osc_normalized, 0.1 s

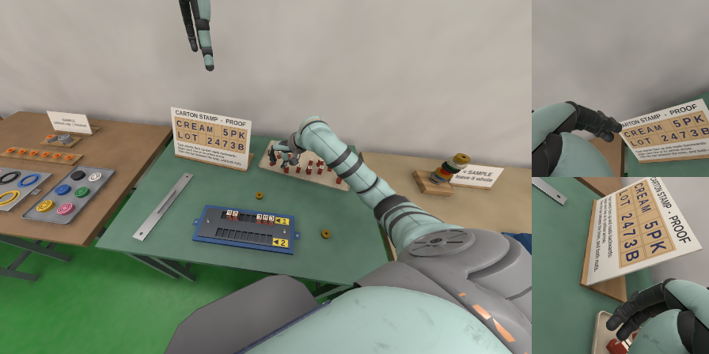R 491 -258 109, 1 1 -100, 92 38 1, 26, tips 13 20 105, 20 58 105, 6 59 105. L 462 -73 470, 0 0 -100, -100 0 0, 81, tips 13 10 103, 20 -89 104, 5 -89 105. Base. Head -23 47. Camera 103 -33 570, 58 -26 -77, -39 -92 3

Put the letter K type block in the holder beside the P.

[0.042, -0.111, -0.011, 0.010, 0.014, -0.237, 0.35, 0.000, 0.000, 0.000, 0.000, 0.000, 0.000, 0.000, 0.000, 0.000, 0.000, 0.000, 0.000, 0.000, 0.000, 0.000, -1.00, 0.000, 0.000, 0.000, 0.000, 0.000, 0.000, 0.000, 0.000, 0.000, 0.000, 0.000, 0.000, 0.000, 0.000]
